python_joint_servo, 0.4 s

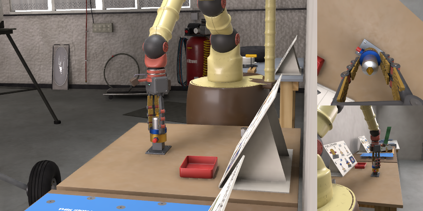R joints -8 42 1 92 0 44 -140, 683 97 87, 0 0 -100, -53 -85 0, 57. Torso joints 267. Camera 2122 1166 527, -79 -58 -20, -59 81 -3
arm.servo_j([-0.144, 0.740, 0.023, 1.607, 0.008, 0.764, -2.441])
arm.gripper.move(0.057)
torso.move(0.267)

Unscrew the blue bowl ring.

arm.servo_j([-0.145, 0.733, 0.033, 1.604, 0.005, 0.764, -2.855])
arm.gripper.move(0.068)
